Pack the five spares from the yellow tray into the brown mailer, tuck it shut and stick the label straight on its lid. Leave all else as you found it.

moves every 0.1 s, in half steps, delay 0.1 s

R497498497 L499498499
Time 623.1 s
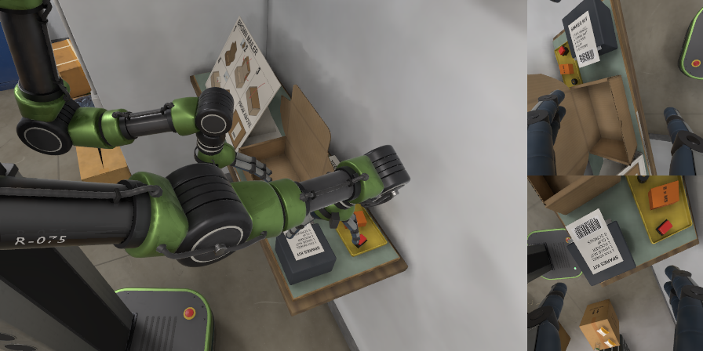C551 R537674351500600500600500499126t500425646i512574647m488574647e481594311 L489674387548588500412548500126t500575645i512426647m488426647e392627387

R499492499e503490500 L499492499
R499478499e503476500 L499478499e503480500
R499460499e501460501 L497462497e503464500
R496446499e500452500 L497448497e503452500
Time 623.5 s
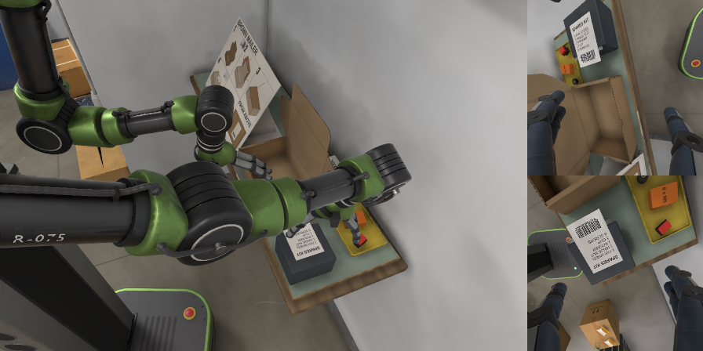C551 R537672351500600500600500499126t500425646i512574647m488574647e481594311 L489672387548588500412548500126t500575645i512426647m488426647e392626387

R496446499e500446500 L497446497e501448501
R494454497e503448500 L497454497e503452500
hold
L499488499
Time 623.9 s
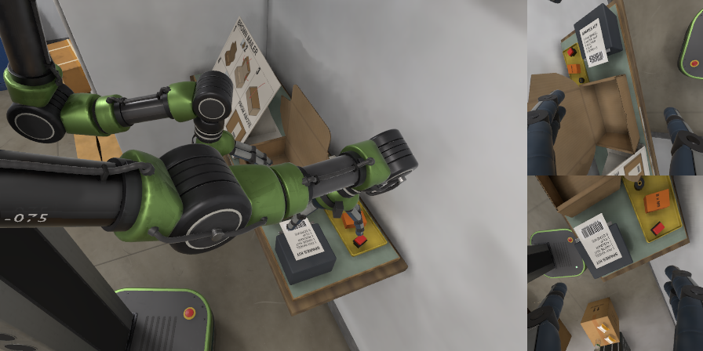C551 R537665351500600500600500499126t500425646i512574647m488574647e481586311 L489664387548588500412548500126t500575645i512426647m488426647e392618387

R499496499
hold
hold
hold
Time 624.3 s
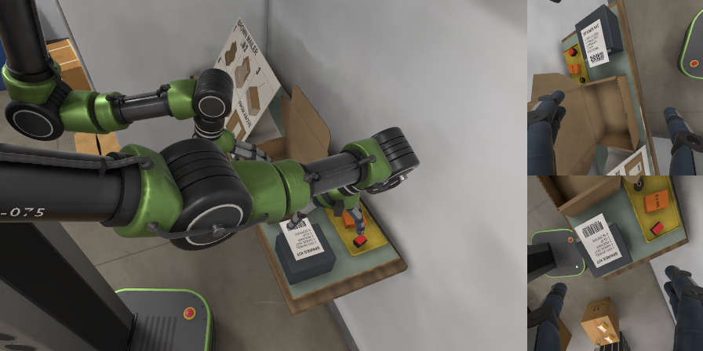C551 R537663351500600500600500499126t500425646i512574647m488574647e481584311 L489663387548588500412548500126t500575645i512426647m488426647e392616387

R497508503497506491500t500504500i500496500m500496500 L483506483500500492500t500496500i500504500m500504500
R498520507493514481500t500512500i500488500m500488500 L467516465502502484500t500495500i500505500m500505500
R490526507492518469500 L440530435502504479500t500495500i500505500m500505500
R479522501492520460500t500511499i500490499m500490499 L421538412502506476500t500495500i500504500m500504500
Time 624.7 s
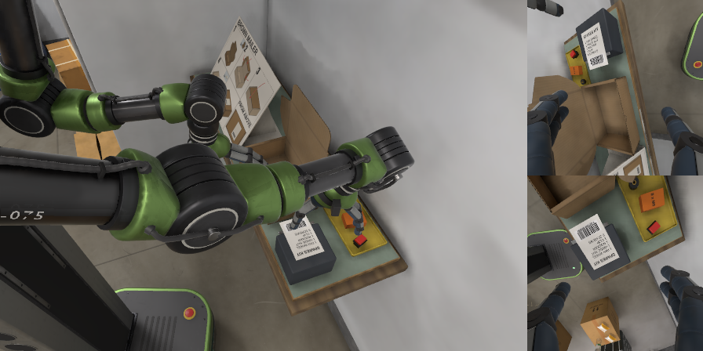C551 R537666352505600497600494495115t500433646i512565647m488565647e479586311 L486665383552585500415552501124t500571646i512430647m488430647e388615388

R462508489495516455500t500511499i500490499m500490499 L409544399502508479500t500495500i500505500m500505500
R448492481499510453500t500511500i500489500m500489500 L404542398498510483500t500496500i500504500m500504500
R434476469501504452500t500512500i500488500m500488500 L411540405496512487500t500496500i500504500m500504500
R416458456500500450500t500513500i500487500m500487500 L425534419495512491500t500496500i500504500m500504500
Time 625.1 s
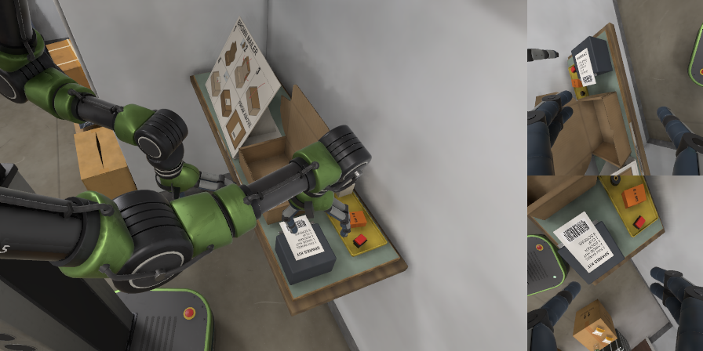C551 R532667350530595494594469487089t500446645i512553646m488553646e462602306 L472672367562579498421562505112t500565646i512436647m488436647e377608406

R398442443500496448500t500512500i500488500m500488500 L446524438t500496500i500504500m500504500
R384428434497494448500t500512500i500488500m500488500 L467514463497506497500t500496500i500504500m500504500
R377422430495492449500t500512500i500488500m500488500 Lt500496500i500504500m500504500
R374418427495490452500t500512500i500488500m500488500 Lt500496500i500504500m500504500
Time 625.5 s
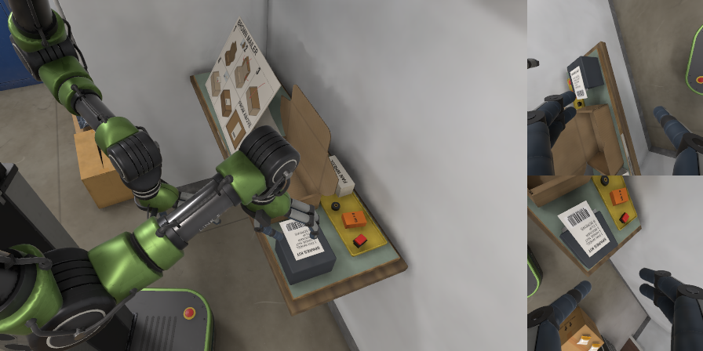C551 R516657342557582494582443489060t500461646i512538647m488538647e436616292 L464676358564577494424564507103t500560646i512441647m488441647e384606422

R376418428495488455500t500506499i500496499m500496499 Lt500496500i500504500m500504500
R380418430494488456500t500501500i500499500m500499500 Lt500496500i500504500m500504500
R392426434495488460500t500504500i500497500m500497500 L499500499t500496500i500504500m500504500
R415440446495490469500t500516496i500487498m500487498 Lt500496500i500504500m500504500
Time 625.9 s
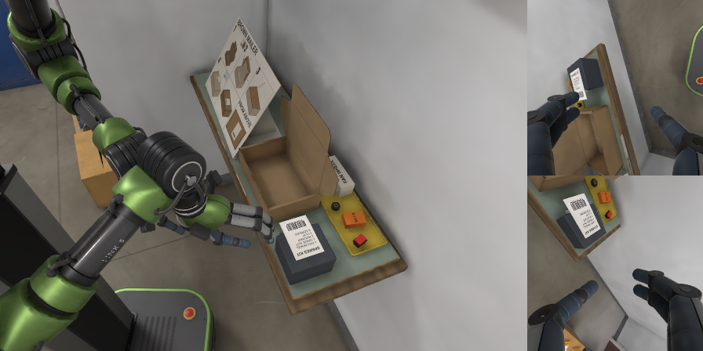C551 R496643330576565497564424496045t500469645i512531646m488531646e412619272 L463676358564576494424564508093t500555646i512445647m488445647e384606422

R440458461498492477500t500501500i500499500m500499500 Lt500496500i500504500m500504500
R466476480t500497501i500500501m500500501 Lt500496500i500505500m500505500
R486490491 Lt500496500i500505500m500505500
Lt500496500i500505500m500505500
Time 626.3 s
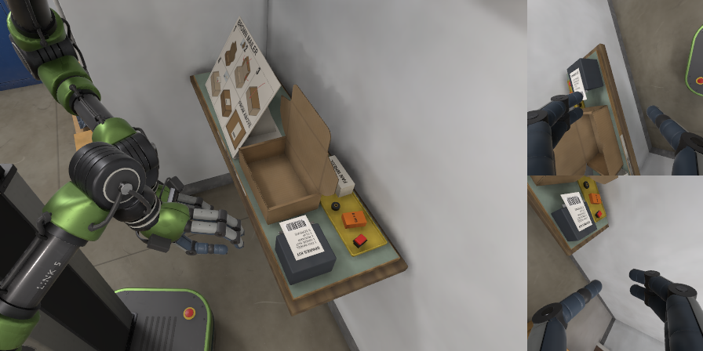C551 R486636324584555500555416499037t500473645i512527647m488527647e402616257 L463676357564576494424564508084t500551646i512450647m488450647e384606423

Lt500496500i500505500m500505500
Lt500496500i500505500m500505500
Lt500496500i500505500m500505500
Lt500496500i500505500m500505500
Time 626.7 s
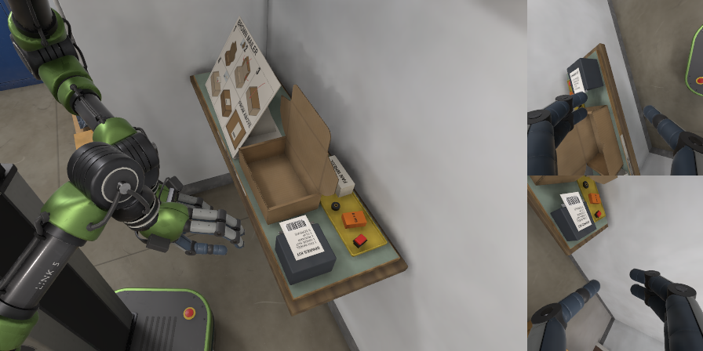C551 R486636324584554500554416499039t500471646i512528647m488528647e402616257 L464676358564576494424564508072t500546646i512457647m488457647e384606423

Lt500495500i500505500m500505500
Lt500495500i500505500m500505500
Lt500495500i500505500m500505500 B503503504
Lt500495500i500505500m500505500 B511510511
Lt500495500i500505500m500505500 B520518520
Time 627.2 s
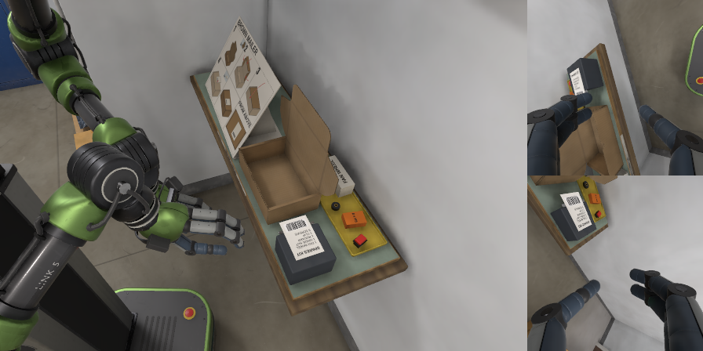C551 R486636324584554500554416499039t500471646i512528647m488528647e403616257 L464676358564576494424565507061t500540646i512462647m488462647e384606423

Lt500495500i500505500m500505500 B528526528
Lt500495500i500505500m500505500 B535534536
Lt500495500i500505500m500505500 B541540542
Lt500495500i500505500m500505500 B545543546
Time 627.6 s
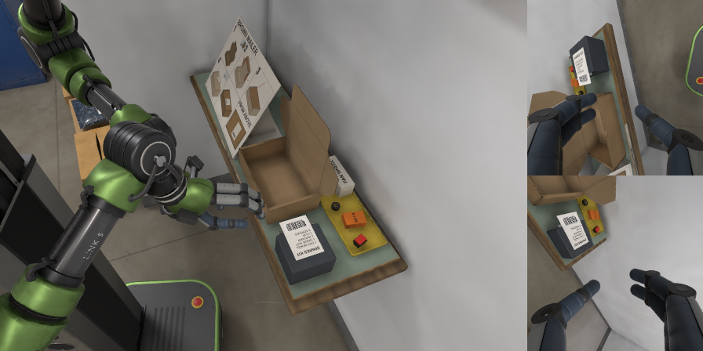C551 R497636341584554507554416503039t500471646i512528647m488528647e419616269 L472675373565576499424565502050t500534646i512468647m488468647e388606432

Lt500494500i500505500m500505500 B547545549
Lt500494500i500505500m500505500 B547546550
Lt500494500i500505500m500505500 B545545548
Lt500494500i500505500m500505500 B542542545
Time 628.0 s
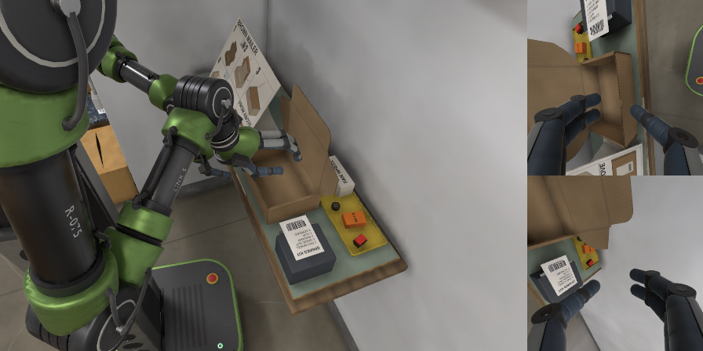C551 R515636376582555518553416511039t500471646i512528647m488528647e447616292 L485676404564577508424564491037t500528646i512474647m488474647e393606449

Lt500494500i500505500m500505500 B538537540
Lt500494500i500505500m500505500 B533531534
Lt500494500i500505500m500505500 B525524526
Lt500494500i500505500m500505500 B517516518
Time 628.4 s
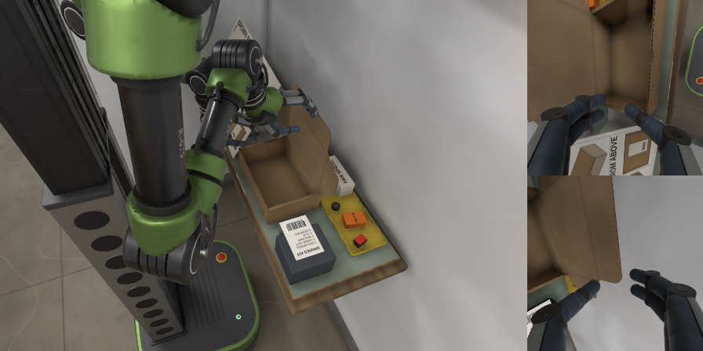C551 R525636407579555528552416518039t500471646i512528647m488528647e468616314 L492676431562577515426564481024t500520646i512479647m488479647e395606465

Lt500494500i500505500m500505500 B508507509
Lt500494500i500506500m500506500
Li500506500m500506500
Lt500497499i500502499m500502499
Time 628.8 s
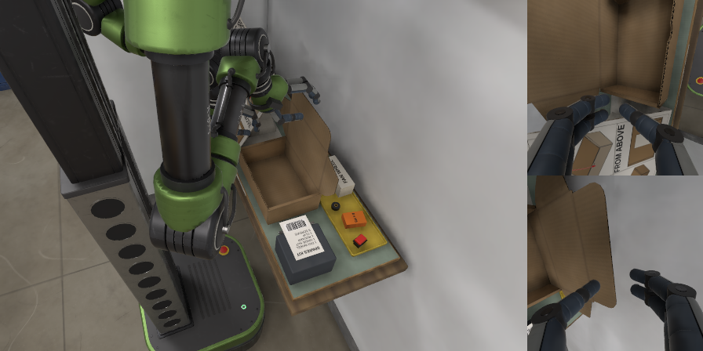C551 R527636415578555531551416520039t500471646i512528647m488528647e473616320 L493676438562577518426564479011t500513646i512485647m488485647e396606469

Lt500491496i500507497m500507497
Lt500500499i500502500m500502500
Lt500502501
hold
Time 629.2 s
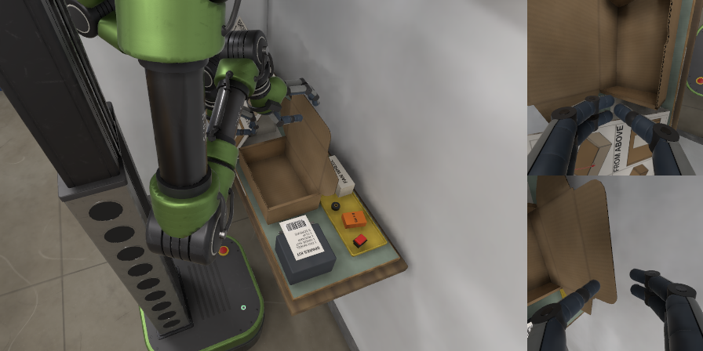C551 R527636414578554531551416519039t500471646i512528647m488528647e473616321 L493676437562576518427565479000t500507644i512491645m488491645e395606468

hold
hold
hold
E487500
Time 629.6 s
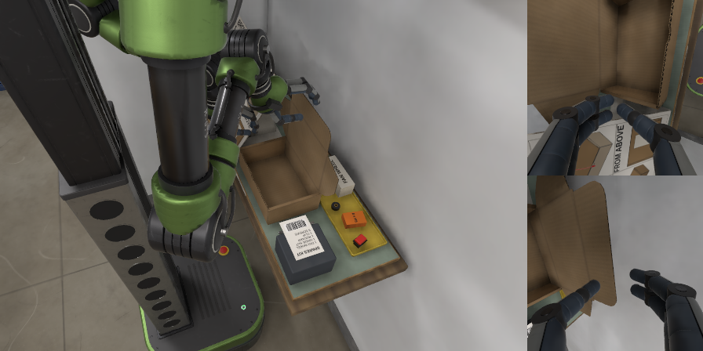C551 R527636415578555531551416520039t500471646i512528647m488528647e473616321 L493676438562576518426564479004t500511646i512490647m488490647e395606469

E460500
E425501
E394501
E375502
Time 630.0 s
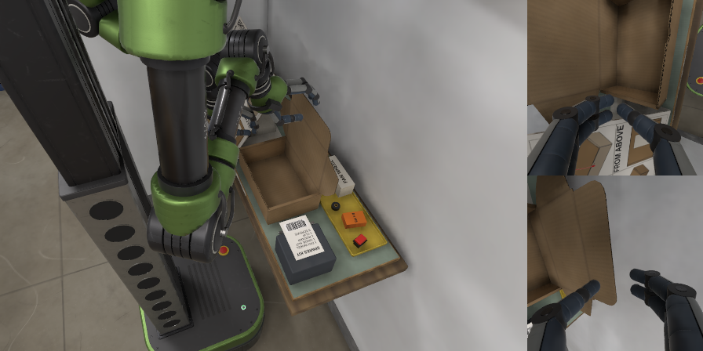C551 R527636415578554531551416519039t500471646i512528647m488528647e473616321 L493676437562576518427564479004t500511646i512490647m488490647e395606469

E373501
E389501
E419501
hold
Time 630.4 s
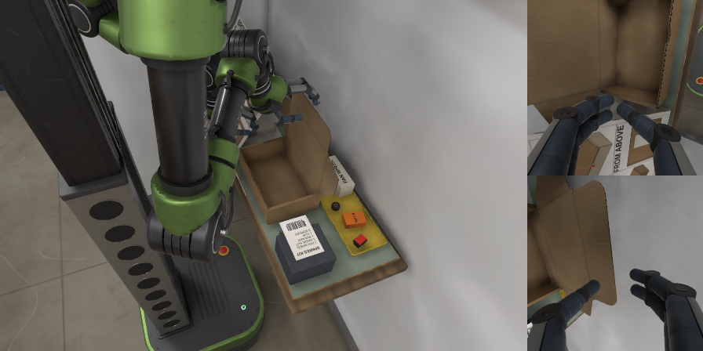C551 R527636415578554531551416519039t500471646i512528647m488528647e473616321 L493676437562576518427564479004t500511646i512490647m488490647e395606469

hold
hold
hold
hold
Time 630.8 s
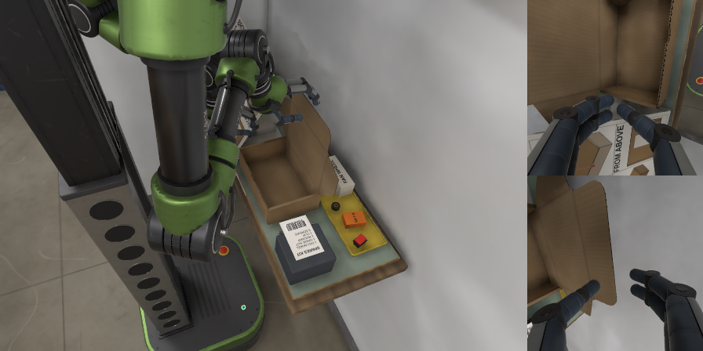C551 R527636415578554531551416519039t500471646i512528647m488528647e473616321 L493676437562576518426564479004t500511646i512490647m488490647e395606469

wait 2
L507510505
L515522512
L524536520
L528544526
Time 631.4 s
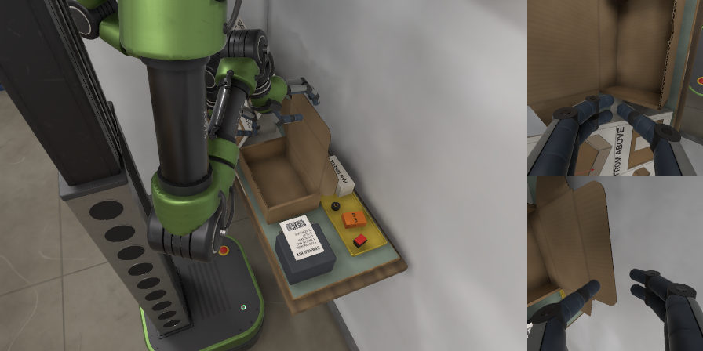C551 R527636415578554531551416519039t500471646i512528647m488528647e473616321 L495678439562576518426564479004t500511646i512490647m488490647e396607467

L523538530
L512526535
L499514536
L489506539
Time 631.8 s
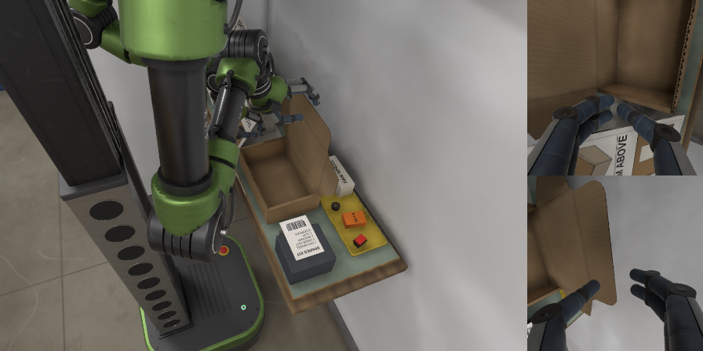C551 R527636415578554531551416519039t500471646i512528647m488528647e473616321 L498684444562576518426564479004t500511646i512490647m488490647e396608459

L484502537
L483500538
L486498537
L487498534
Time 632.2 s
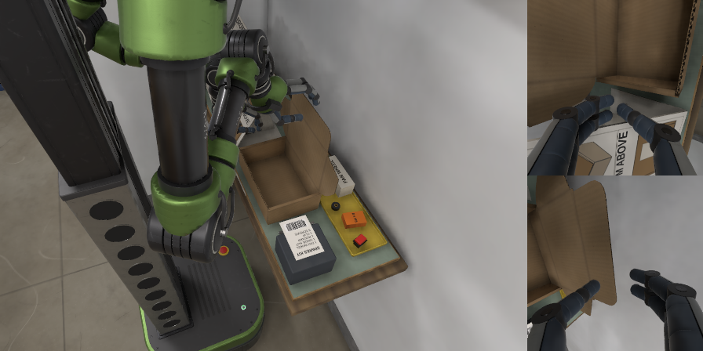C551 R527636415578554531551416519039t500471646i512528647m488528647e473616321 L496684450562576517426564479004t500511646i512490647m488490647e392607453

L493500519
L498500499500496500500t500504500i500496500m500496500
L506496474491484501500t500512500i500488500m500486500
L506494457481468499500m500485500
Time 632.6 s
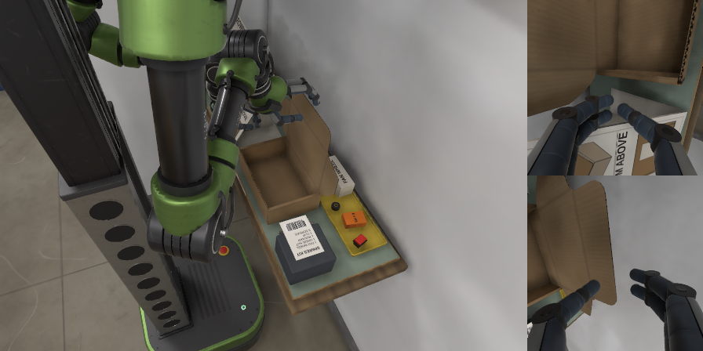C551 R527636415578554531551416519039t500471646i512528647m488528647e473616321 L495684453562577518427564478008t500513646i512488647m488488647e390606448

L503494454468450498500m500491500
L494496459460434499500m500498500
L490496466453424499500
L486496469451420498500
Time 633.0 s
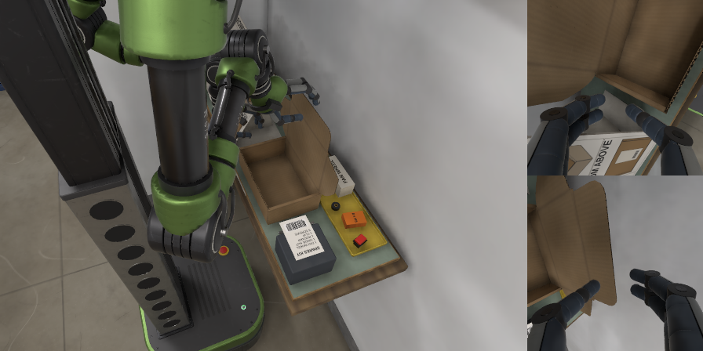C551 R527636415578554531551416519039t500471646i512528647m488528647e473616321 L495683446556580522438558447028t500523646i512478647m488477647e392607453

L486500475451420498500
L490506481451420498500
L495510490451420498500
L498514495449420498500
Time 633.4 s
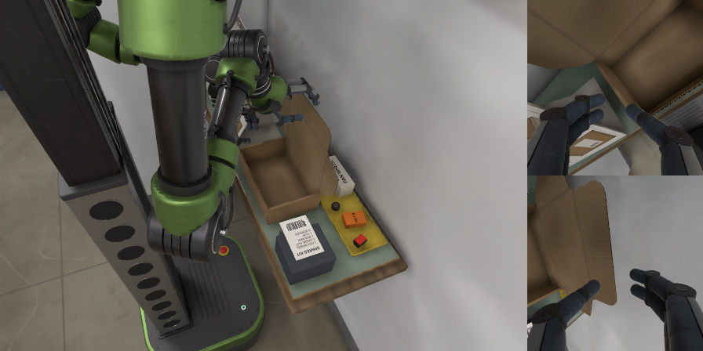C551 R527636415578554531551416519039t500471646i512528647m488528647e473616321 L493684442546586523473538412028t500523646i512478647m488478647e390606452

L500516500449418498500
L500518500451420498500
L500516500460432499500
L500512500468448498500
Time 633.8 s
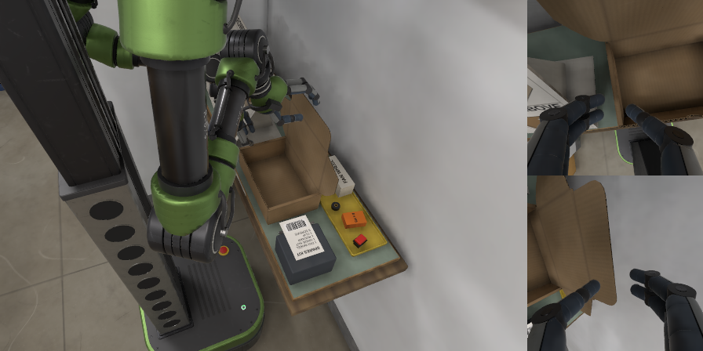C551 R527636415578554531551416519039t500471646i512528647m488528647e473616321 L493687442537591517518511402028t500523646i512478647m488478647e388605445

L500508500481468499500
hold
hold
hold
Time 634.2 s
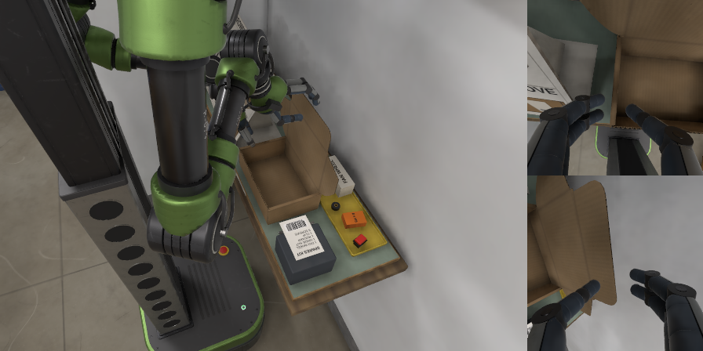C551 R527636415578554531551416519039t500471646i512528647m488528647e473616321 L493688442534593513536500407028t500523646i512478647m488478647e388604441

hold
L499510502
L499522502t500499500i500501500m500501500
L499534502501500498500t500496499i500503499m500503499
L500542500t500499500i500501500m500501500
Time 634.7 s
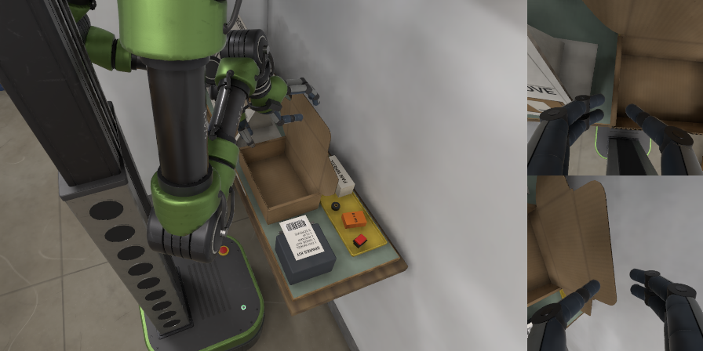C551 R527636415578554531551416519039t500471646i512528647m488528647e473616321 L492690442535593514536500407028t500523646i512478647m488478647e388604441

L500544500
L500544500
L500536500
L500528500t500496500i500504500m500504500
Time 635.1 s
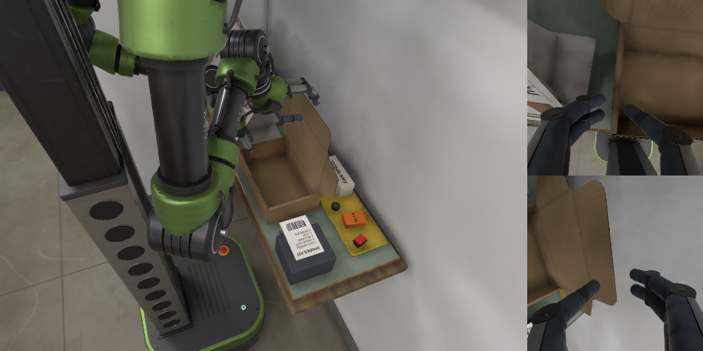C551 R527636415578554531551416519039t500471646i512528647m488528647e473616321 L493697442535593514536500407026t500521645i512479647m488479647e390606441

Lt500495500i500505500m500505500
Lt500495500i500505500m500505500
Lt500495500i500505500m500505500
Lt500495500i500505500m500505500
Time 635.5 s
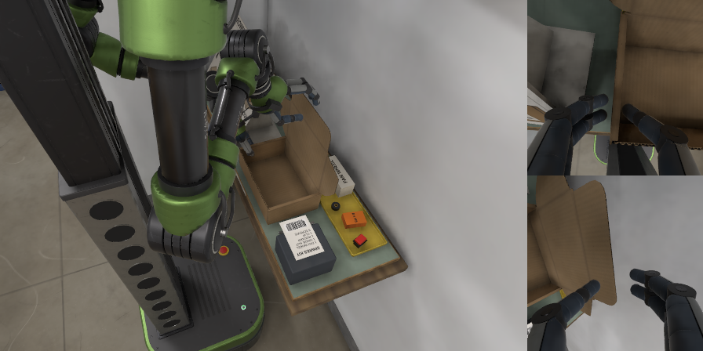C551 R527636415578554531551416519039t500471646i512528647m488528647e473616321 L493700442535593514536500407019t500518646i512483647m488482647e392607441

Lt500495500i500505500m500505500
Lt500495500i500505500m500505500
Lt500499500i500505500m500505500
Lt500494497i500505498m500504498
